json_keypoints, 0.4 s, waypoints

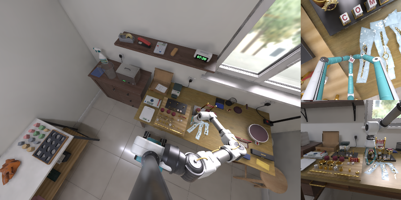R 481 -349 19, 0 0 -100, -84 -54 0, 14, tips 0 -10 198, 13 7 199, -13 7 199. Base. Camera 32 13 1257, 39 17 -90, 38 -92 -1
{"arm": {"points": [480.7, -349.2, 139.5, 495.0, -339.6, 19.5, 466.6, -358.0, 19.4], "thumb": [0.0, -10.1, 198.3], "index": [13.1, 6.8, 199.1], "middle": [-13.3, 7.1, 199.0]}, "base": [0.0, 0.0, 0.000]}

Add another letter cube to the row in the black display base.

{"arm": {"points": [482.1, -345.9, 151.0, 490.4, -339.9, 31.0, 473.7, -350.9, 31.0], "thumb": [0.0, -3.7, 196.5], "index": [1.6, 1.1, 195.0], "middle": [-2.0, 1.5, 195.4]}}
